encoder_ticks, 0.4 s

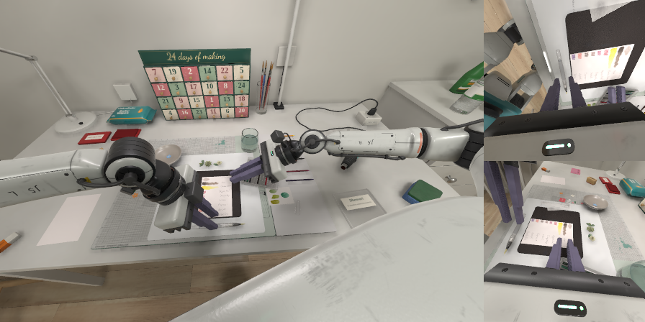R joints 62 70 -86 116 -69 27 -49, 441 -127 46, 29 76 -58, 93 -36 0, 14. L joints 90 26 -99 116 -86 63 -22, 327 -20 52, -12 -33 -94, 94 -34 0, 23. Torso joints 265. Base. Head -22 49. Camera 142 -30 481, 61 -25 -75, -38 -92 0
2752,2844,1071,3368,1262,2355,1493,14,3073,2347,924,3368,1066,2766,1797,23,265,0,0,2048,1793,2603

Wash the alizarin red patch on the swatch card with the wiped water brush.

2727,2803,1058,3340,1241,2321,1488,14,3048,2339,887,3366,1018,2732,1823,23,266,0,0,2048,1793,2603
